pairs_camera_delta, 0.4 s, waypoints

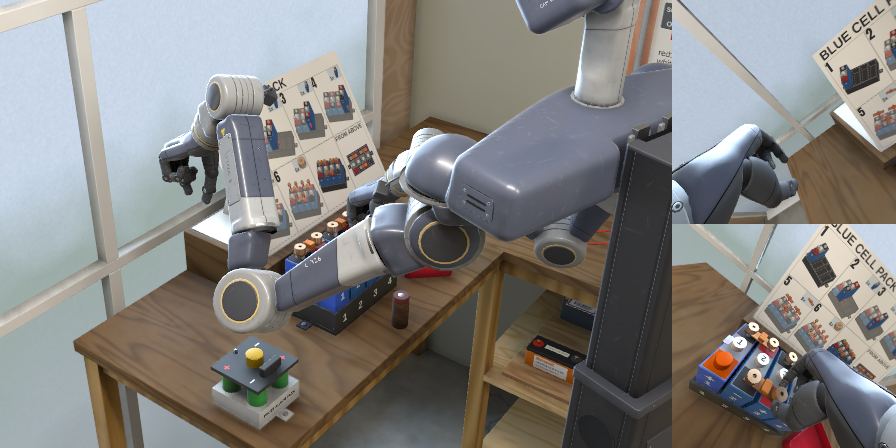R 58 24 1760, -1 85 52, -80 -32 51, 9, tips 16 30 124, 16 63 125, 7 45 70, -10 42 62, -21 41 56. L -231 -54 1542, -1 85 52, 78 34 -52, 14, tips 15 -26 125, 15 -67 125, 6 -44 74, -10 -40 66, -22 -39 59. Base. Camera 1085, 1 -85 -52

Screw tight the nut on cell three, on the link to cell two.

R: position x=+0 y=+0 z=+0 rotation rx=-0.3 ry=+0.3 rz=+0.1 grip=-2 thumb thumb_x=-16 thumb_y=+3 thumb_z=+0 index index_x=+14 index_y=-4 index_z=+0 middle middle_x=+0 middle_y=+0 middle_z=-1 ring ring_x=+0 ring_y=+0 ring_z=+0 little little_x=+0 little_y=+0 little_z=+0 | L: position x=+0 y=+0 z=+0 grip=+1 thumb thumb_x=+0 thumb_y=+0 thumb_z=+0 index index_x=+0 index_y=+0 index_z=+0 middle middle_x=+0 middle_y=+0 middle_z=+0 ring ring_x=+0 ring_y=+0 ring_z=+0 little little_x=+0 little_y=+0 little_z=-1 | base forward=+0 left=+0 turn_left=+0.0
